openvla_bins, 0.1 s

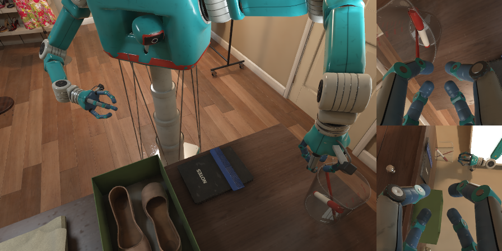R -286 -66 855, 93 32 -20, -20 -5 -98, 34, tips 0 -24 123, 24 0 123, 0 24 123, -24 0 123. L 313 91 555, 19 70 69, -72 58 -39, 24, tips 0 19 123, 19 0 123, 0 -19 123, -19 0 123. Camera 663, -3 -71 -71

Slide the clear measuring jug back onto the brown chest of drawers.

128 128 128 128 128 128 70 128 128 128 128 128 128 128 128 128 128 128 128 117 116 137 128 128 128 49 128 128 128 128 128 128 128 128 128 128 128 128
